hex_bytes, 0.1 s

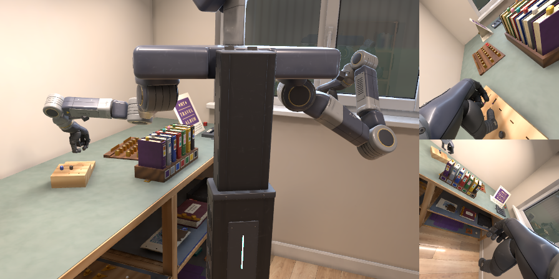R 435 300 1459, -2 99 14, -72 -11 68, 50, tips 15 14 124, 21 79 125, 4 79 125, -13 80 122, -27 82 109. L -498 485 1472, 1 100 0, -27 0 -96, 8, tips 18 -30 106, 18 -64 108, 7 -43 74, -10 -40 66, -22 -40 59. Base. Camera 590, 0 28 96, 100 -2 0

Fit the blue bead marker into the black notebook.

8008008008008008007AE8008008008008008008008008008008008008008008007578D38428017F888DE8A800800800800800800800800800800800800800800800800800800
